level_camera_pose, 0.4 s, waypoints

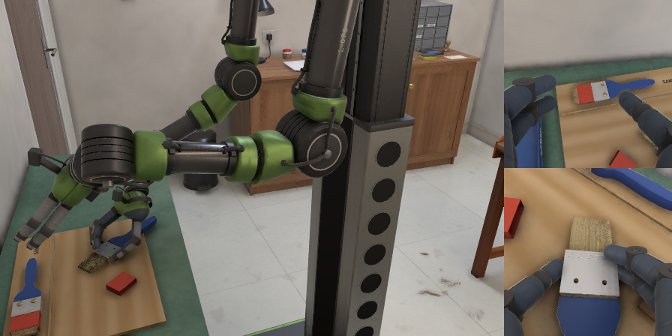R -348 649 870, -43 61 -66, -89 -17 43, 42, tips 0 -31 145, 12 23 145, -12 33 147. L -375 434 651, -70 71 -6, -8 0 100, 61, tips 0 39 146, 12 -39 147, -12 -39 147. Base. Camera 677, 0 45 89, 100 1 0
R413662467457561434411483543042t500500500i500500500m500500500 L406608413430571494492500600061t500500500i500500500m500500500 B500500500

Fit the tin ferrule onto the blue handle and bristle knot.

R413662469457562435411483543029t500503500i500503501m500494499
